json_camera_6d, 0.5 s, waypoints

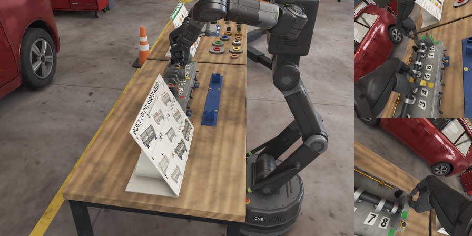R -3 -374 1794, 1 84 54, -96 -14 24, 1, tips 14 35 124, 17 57 126, 7 45 63, -10 42 56, -22 42 51. L 27 -263 1623, 2 84 55, 49 47 -73, 1, tips 16 -35 124, 17 -57 125, 7 -45 63, -10 -43 56, -22 -42 51. Base. Camera 860, -1 -84 -55
{"right": {"position": [-0.003, -0.374, 1.794], "rotation": [-0.276, 0.523, -0.806, -0.961, -0.141, 0.238], "gripper": 0.001, "thumb": [0.014, 0.035, 0.124], "index": [0.017, 0.057, 0.126], "middle": [0.007, 0.045, 0.063], "ring": [-0.010, 0.042, 0.056], "little": [-0.022, 0.042, 0.051]}, "left": {"position": [0.027, -0.263, 1.623], "rotation": [0.869, -0.282, 0.406, 0.494, 0.468, -0.733], "gripper": 0.001, "thumb": [0.016, -0.035, 0.124], "index": [0.017, -0.057, 0.125], "middle": [0.007, -0.045, 0.063], "ring": [-0.010, -0.043, 0.056], "little": [-0.022, -0.042, 0.051]}, "base": [0.000, 0.000, 0.000]}

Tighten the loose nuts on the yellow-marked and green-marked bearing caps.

{"right": {"position": [-0.002, -0.374, 1.794], "rotation": [-0.602, 0.439, -0.667, -0.799, -0.319, 0.510], "gripper": 0.000, "thumb": [0.019, 0.052, 0.118], "index": [0.019, 0.041, 0.119], "middle": [0.007, 0.045, 0.063], "ring": [-0.010, 0.043, 0.056], "little": [-0.021, 0.041, 0.051]}, "left": {"position": [0.028, -0.264, 1.624], "rotation": [0.985, -0.105, 0.137, 0.172, 0.537, -0.826], "gripper": 0.000, "thumb": [0.019, -0.052, 0.118], "index": [0.019, -0.042, 0.119], "middle": [0.007, -0.045, 0.063], "ring": [-0.010, -0.044, 0.055], "little": [-0.021, -0.041, 0.051]}, "base": [0.000, 0.000, 0.000]}
